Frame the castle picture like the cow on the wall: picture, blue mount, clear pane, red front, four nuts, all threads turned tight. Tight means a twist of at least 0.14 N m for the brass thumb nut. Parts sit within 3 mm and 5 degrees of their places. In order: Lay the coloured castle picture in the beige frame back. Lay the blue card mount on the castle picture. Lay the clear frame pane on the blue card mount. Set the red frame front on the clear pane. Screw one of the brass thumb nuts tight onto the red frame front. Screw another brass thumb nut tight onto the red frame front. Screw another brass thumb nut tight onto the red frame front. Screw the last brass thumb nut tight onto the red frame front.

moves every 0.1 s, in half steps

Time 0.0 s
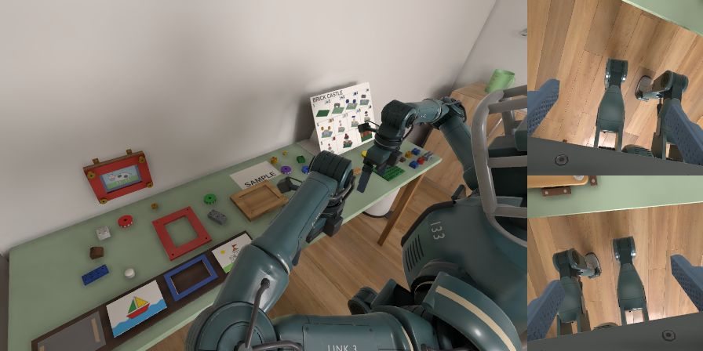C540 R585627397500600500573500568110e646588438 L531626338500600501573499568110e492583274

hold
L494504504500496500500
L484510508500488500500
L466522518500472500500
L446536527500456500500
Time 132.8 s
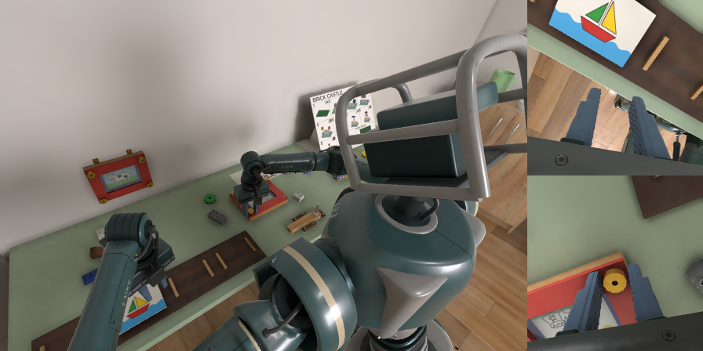C540 R496677408500600500416500445028e568629427 L443653325500600500561500579031e452610251

R500500500502378498500
R500498500500378500500
R500500500498380500500
R500500500500380498500
R500500500500380500500
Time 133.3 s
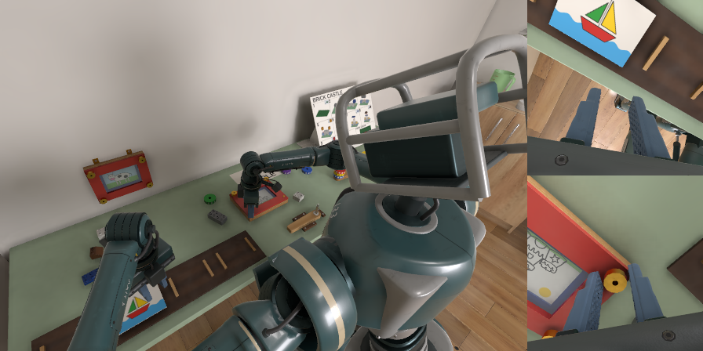C540 R496677408500600501513501401028e567624428 L443653325500600500561500579031e452610251

R500500500500380500500
R500500502500380500500
R500500500500378498500
R500500500500378498500
R500500498500380500500
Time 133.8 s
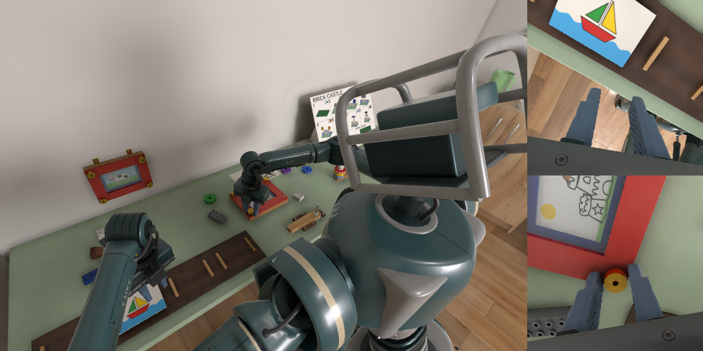C540 R496677408500600501595500468028e567620429 L443653325500600500561500579031e452610251

R500500500500380500500
R500500502500380500500
R500500500500378498500
R500500500500380498500
R500500500502384500500
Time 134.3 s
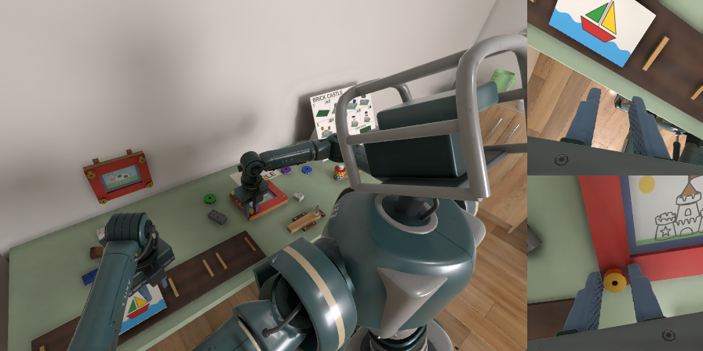C540 R496677408500600500569500572028e567617429 L443653325500600500561500579031e452610251

R500500500500406500500
R500500500500430500500
R500500500500462500500
hold
hold
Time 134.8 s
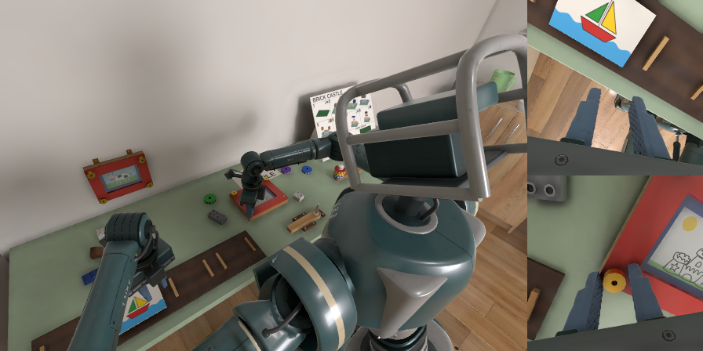C540 R496677408499600500523500597028e567616430 L443653325500600500561500579031e452610251

R500498500
R500496500500504500490
R500496500500526500500
R500498500500552500500
R500500498500584500500
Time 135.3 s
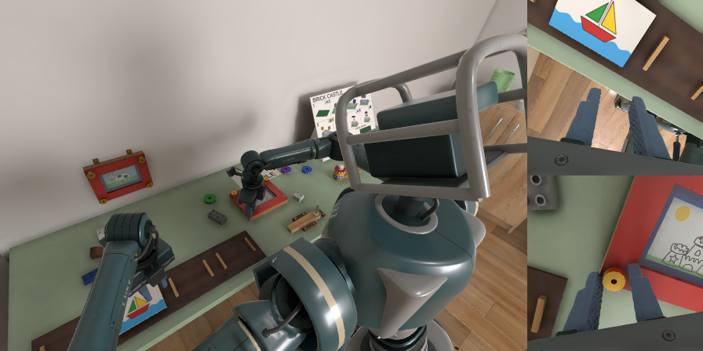C540 R496676408500600501541500591028e567616430 L443653325500600500561500579031e452610251

R500500498500606500500e502516498
R500500500500616502500
R500500502500620502500
R500500502500620500500
R500500500500620500500
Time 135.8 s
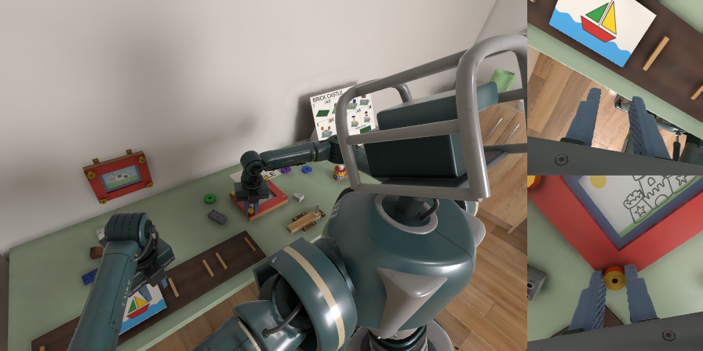C540 R496676408500600501600500509021e567619429 L443653325500600500561500579031e452610251

R500500500500620502500
R500500500500620502500
R500500500500620502500
R500500500500620500500
R500500500500620500500
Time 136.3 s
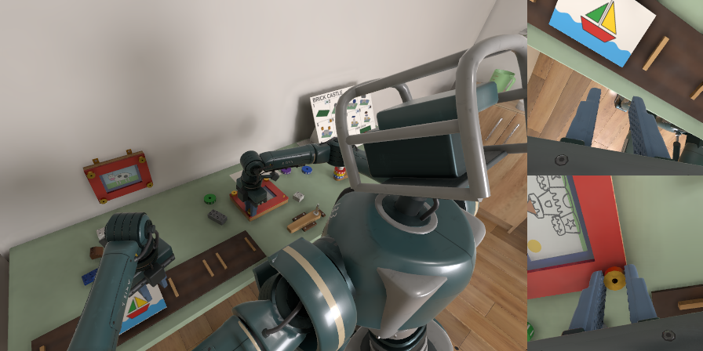C540 R496676408500600501552500415021e567622428 L443653325500600500561500579031e452610251

R500502500500622502500e502520496
R500502500500620502500
R500502500500620502500
R500502498500620500500
R500502498498620500500
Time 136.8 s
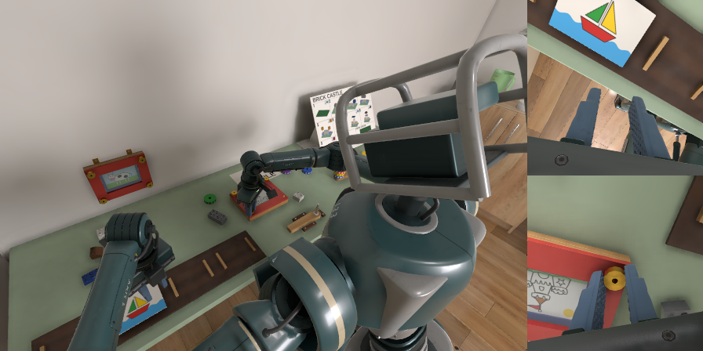C540 R496676408500600501446501416021e567626427 L443653325500600500561500579031e452610251

R500502498498620502500
R500502498500622502500
R500502498500622500500e500526490
R500502498498622500500
R500502498498620502500
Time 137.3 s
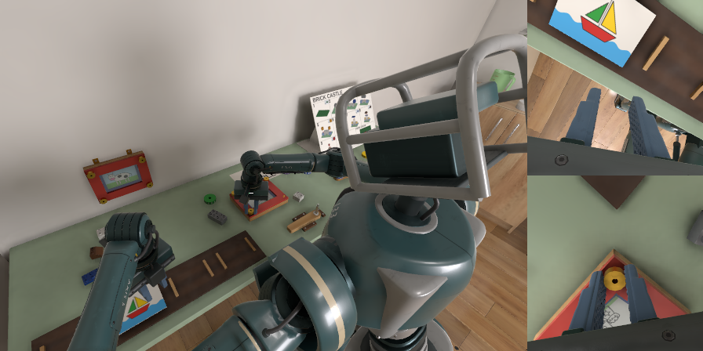C540 R496676408500600501401500512021e567632425 L443653325500600500561500579031e452610251

R500502498500614502500
R498500498500594500500
R498500498500564500510
R498500498500514500507
R500500498500462500500
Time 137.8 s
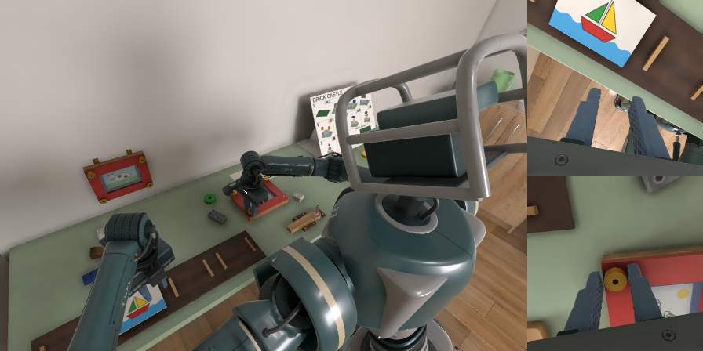C540 R496677408500600501430499571031e567635424 L443653325500600500561500579031e452610251

R500500500500420500500
R500500502500392500500
R500500502500382500500
R500500500500378498500
R500500500500378498500
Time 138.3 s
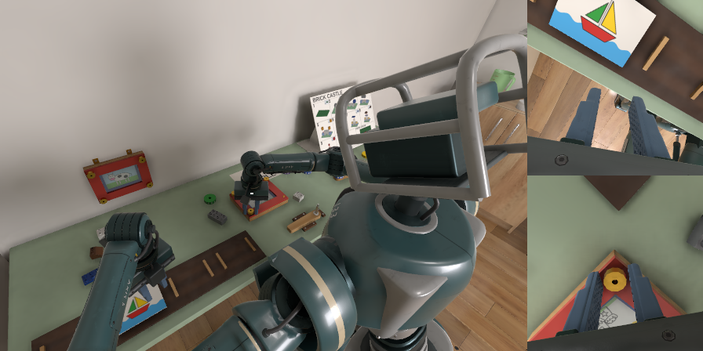C540 R496677408500600501401500486028e567630426 L443653325500600500561500579031e452610251

R500500500500380500500
R500500500500380500500
R500500500500380498500
R500500500500380498500
R500500500500382500500
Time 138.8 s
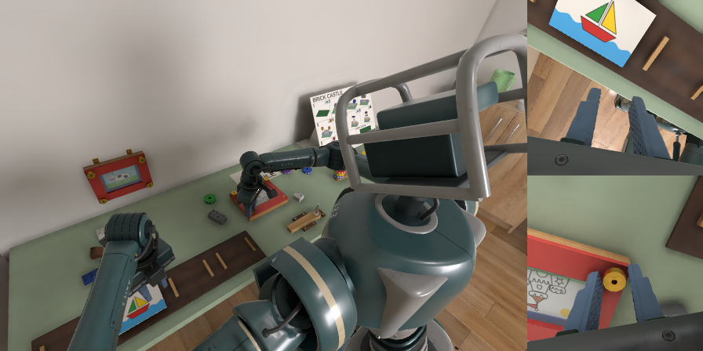C540 R496677408500600501470501405028e567625428 L443653325500600500561500579031e452610251

R500500502500380500500
R502500502500378500500
R500500500500378498500e502494502
R500500498500380498500
R500500498500380500500
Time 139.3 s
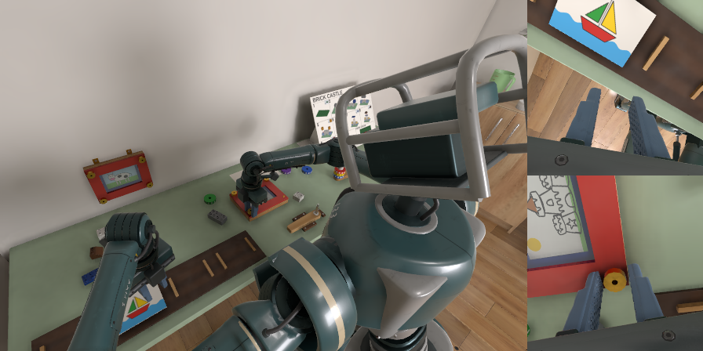C540 R496677408500600501572500431028e567622428 L443653325500600500561500579031e452610251

R500498500500380500500
R500500502500380498500
R498500500500380498500
R500500500500378500500
R500500500500378500500
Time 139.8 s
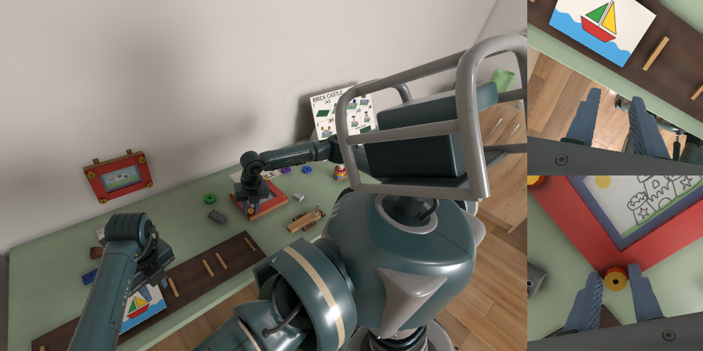C540 R496677408500600501594500534028e567619429 L443653325500600500561500579031e452610251

R500500500500380498500
R500500500500384498500
R500500500500404500500
R500500500500432500500
R500500500500462500500
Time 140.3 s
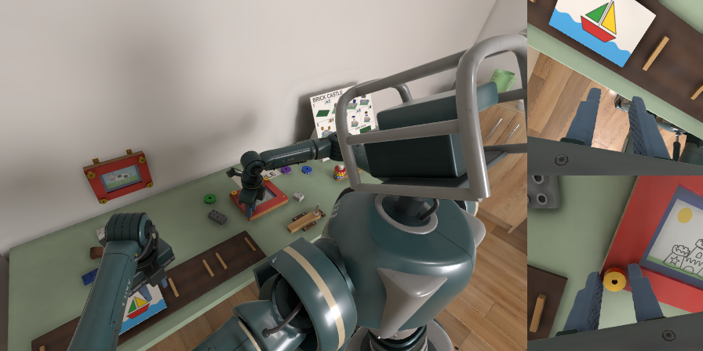C540 R496677408500600500529500596028e567616429 L443653325500600500561500579031e452610251

hold
hold
hold
R500498500500526500489
R500498500500554500500
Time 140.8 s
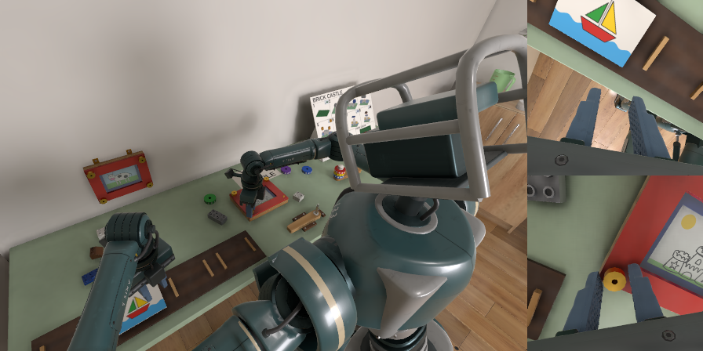C540 R496676408500600500530500595027e567616429 L443653325500600500561500579031e452610251

R500500500500584500500
R500500500500608500500
R500500500500618500500
R500500500500620502500
R500500500500618502500e502518498
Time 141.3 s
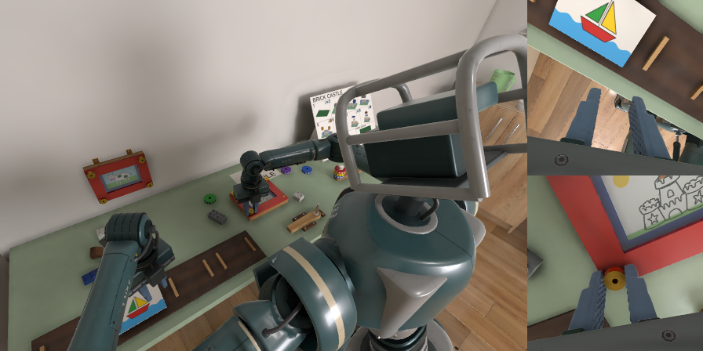C540 R496676408500600501595500531021e567618429 L443653325500600500561500579031e452610251

R500500500500620502500
R500500500500622502500
R500500500500620500500
R500500500500622500500
R500500500500620502500
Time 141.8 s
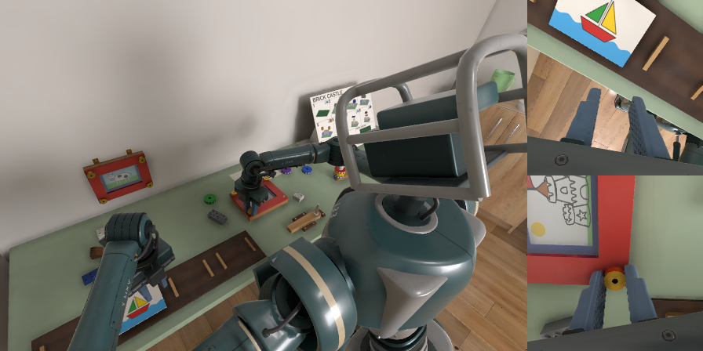C540 R496676408500600501569500428021e567622428 L443653325500600500561500579031e452610251

R500500500500620502500
R500500500500622502500
R500500498500622502500
R500500498500620502500
R500500498498620500500
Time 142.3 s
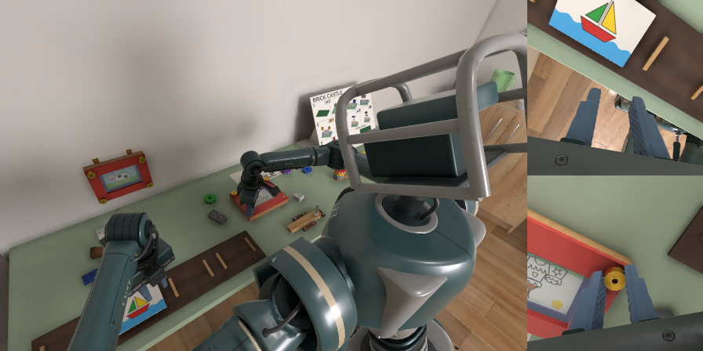C540 R496676408500600501465501406021e567625428 L443653325500600500561500579031e452610251

R500500498498620500500e500526492
R500502500500622500500
R500502500500620502500
R500502500500618502500
R500502500500620500500
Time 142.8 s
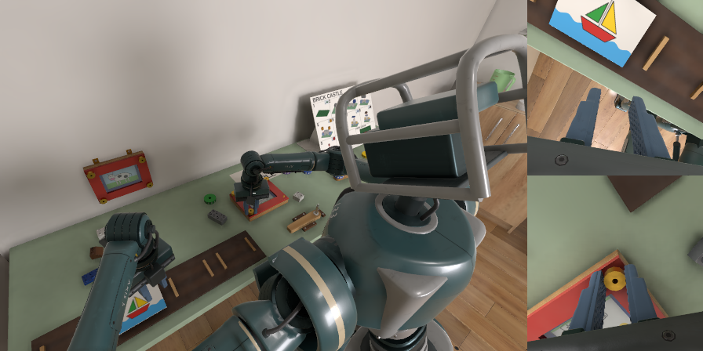C540 R496676408500600501401500489021e567631426 L443653325500600500561500580031e452610251

R500502498500622500500
R500502498500616502500
R500500498498596502500
R500500500498566500510
R500500500500512500506
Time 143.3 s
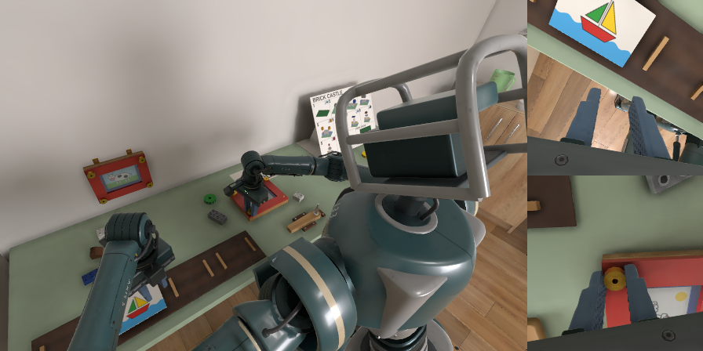C540 R496677408500600500431499573022e567635424 L443653325500600500561500579031e452610251

R500500500500462500500
R500500500500420500500
R500500500500392498500
R500500500500382498500
R500500502500380500500
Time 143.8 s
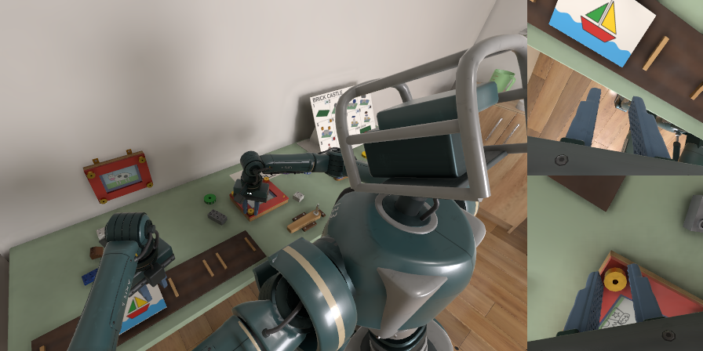C540 R496677408500600500400500508027e567631426 L443653325500600500561500579031e452610251

R500500500500378500500
R500500500500380500500
R500500500500380500500
R500500500500380500500
R500500500500380500500
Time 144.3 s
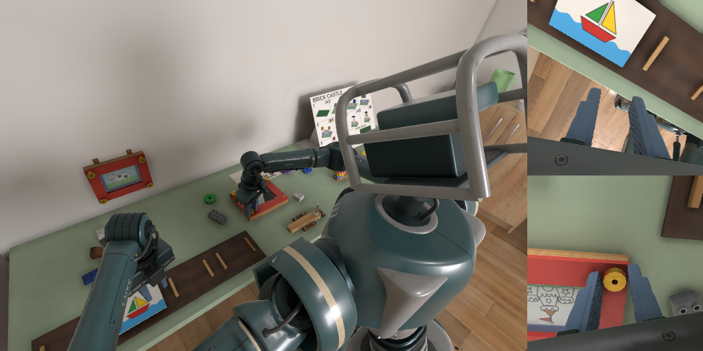C540 R496677408500600500449500414027e567626428 L443653325500600500561500579031e452610251

R500500500500380498500
R500500500500380498500
R500500500500380500500
R500500502500380500500
R500500500500378500500
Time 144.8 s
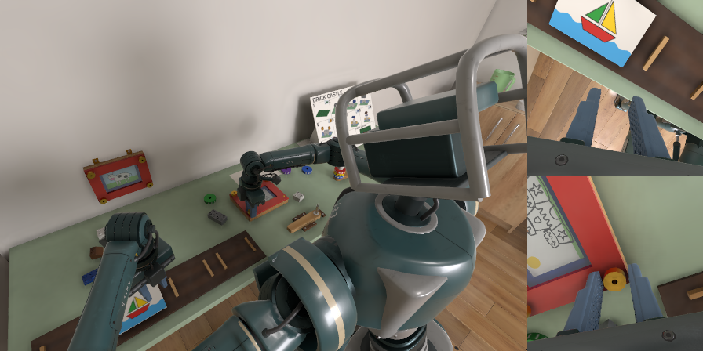C540 R496677408500600500554500416027e567622429 L443653325500600500561500579031e452610251

R500498500500378500500
R500500500500380500500
R500500500500380500500
R500500500502380498500
R500500500502378498500
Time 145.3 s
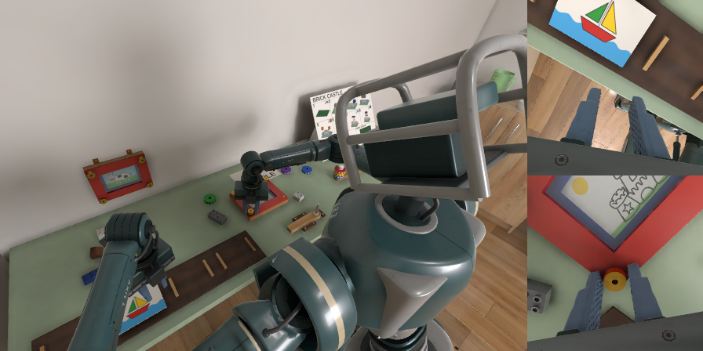C540 R496677408500600501599500512027e567618429 L443653325500600500561500579031e452610251

R498500500500378498500
R500500500500378498500
R500500500500384500500
R500500500500406500500
R500500500500432498500
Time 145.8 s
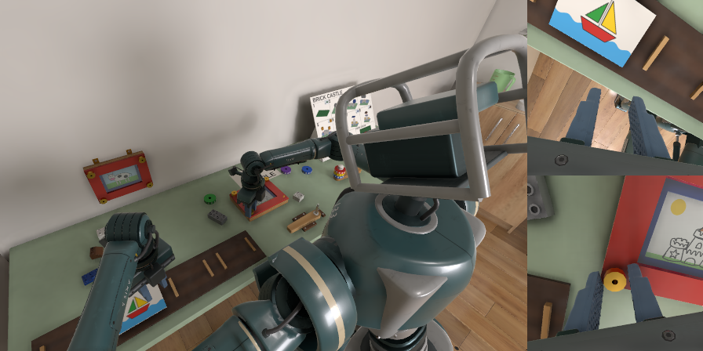C540 R496677408499600501539500592027e567616430 L443653325500600500561500579031e452610251

R500500500500464498500
R500500500500488500500
hold
hold
R500500500500524500490
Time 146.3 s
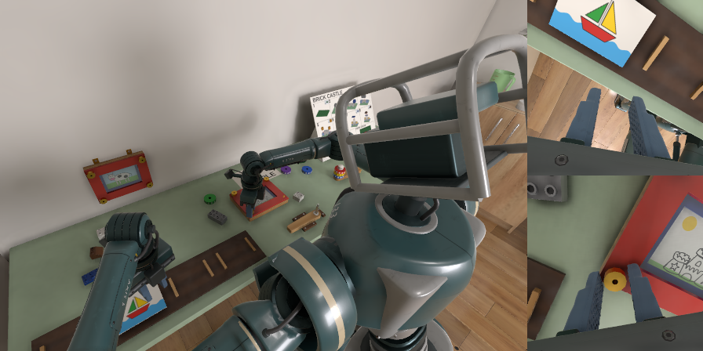C540 R496677408500600501523499597027e567616429 L443653325500600500561500579031e452610251

R500500500500554500500
R500500500500586500500e500514498
R500500500500606502500
R500500500500616502500
R500500500500620502500
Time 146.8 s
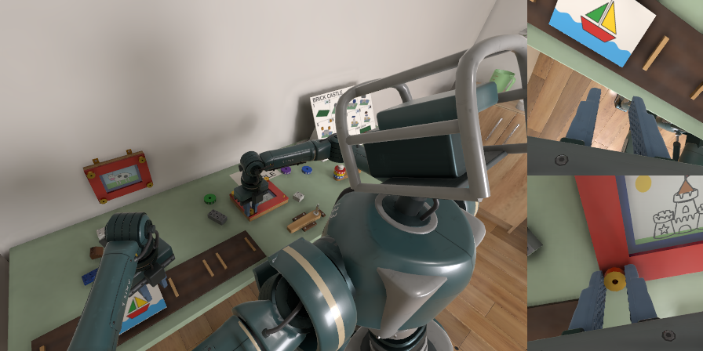C540 R496677408500600501580500561021e567618429 L443653325500600500561500579031e452610251

R500500500500622502500
R500500500498620502500
R500500500498620502500
R500500500500622500500
R500500500500620500500
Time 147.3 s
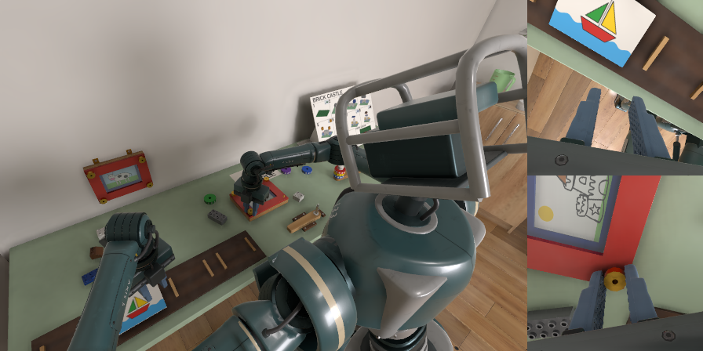C540 R496677408500600501583500445021e567621429 L443653325500600500561500579031e452610251

R500500500500620502500
R500500500500622502500
R500500500500620500500e502518496
R500500500500620500500
R500500500500620502500
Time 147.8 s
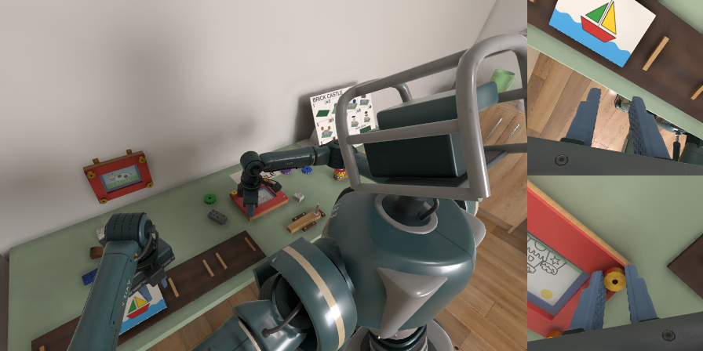C540 R496677408500600500487500401021e567624428 L443653325500600500561500579031e452610251

R500500500500620502500
R500500500500622500500
R500500500500620500500
R500500500500620502500e500524492
R500500500500620502500
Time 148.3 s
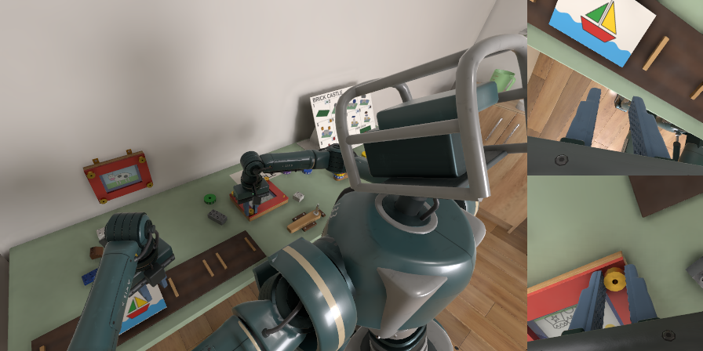C540 R496677408500600501405500468021e567629427 L443653325500600500561500579031e452610251

R500500500498620500500
R500500500498620500500
R500500500500618500500
R500500498500594500500
R500500498500566500510
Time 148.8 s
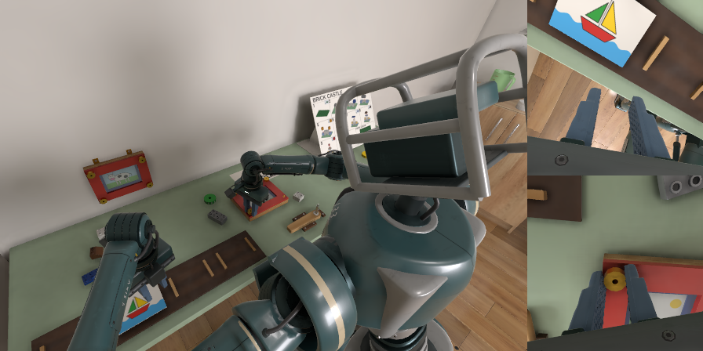C540 R496677408500600500420500560021e567634424 L443653325500600500561500579031e452610251

R500500498500512500506
R500500500500462500500
R500500502500420500500
R500502500500392500500
R500500500500382500500
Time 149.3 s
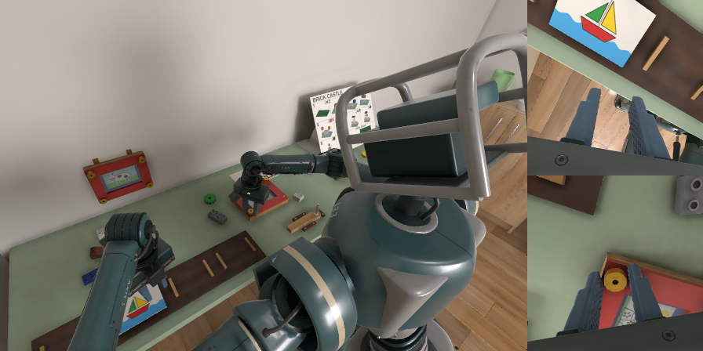C540 R496677408500600500404500530027e567632425 L443653325500600500561500579031e452610251

R500500500500380500500
R500500500500380500500
R500500500500378500500
R500500500500380500500
R500500500502382498500
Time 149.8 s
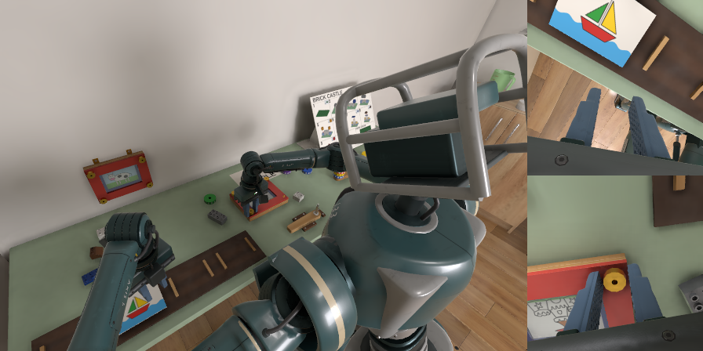C540 R496677408500600500431500428027e568626427 L443653325500600500561500579031e452610251

R500500500502378498500
R500500500500380500500
R500500502498380500500
R500498502500380500500e498492502
R500500500500380498500
